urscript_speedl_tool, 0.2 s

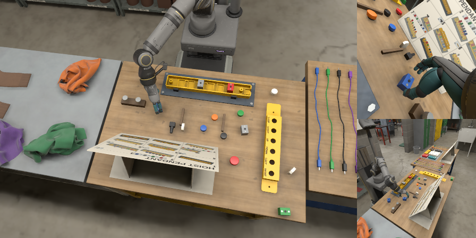R -155 983 478, 0 100 0, 18 0 -98, 55, tips 13 6 104, 20 73 105, 5 73 105. Base. Camera 1035, -6 92 38, 100 7 0

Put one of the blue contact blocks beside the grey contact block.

speedl(in_tool([0.000, 0.002, 0.004, 0.00, 0.00, 0.00]), a=5)
rq_move(82)
set_thumb([0.000, 0.000, 0.000])
set_index([0.000, 0.000, 0.000])
set_middle([0.000, 0.000, 0.000])
set_base([0.000, 0.000, 0.00])
